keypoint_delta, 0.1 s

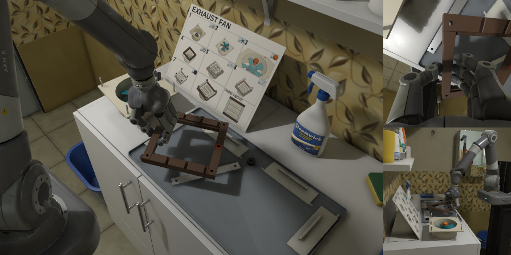R -114 709 687, 9 100 -2, 96 -10 -25, 17, tips 0 -21 175, 30 19 179, 0 19 178, -30 20 178. Camera 809, -1 71 70, 100 2 0

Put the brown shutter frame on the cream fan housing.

R477467522515499496488502509t500522490i500487494m500487495r500487495
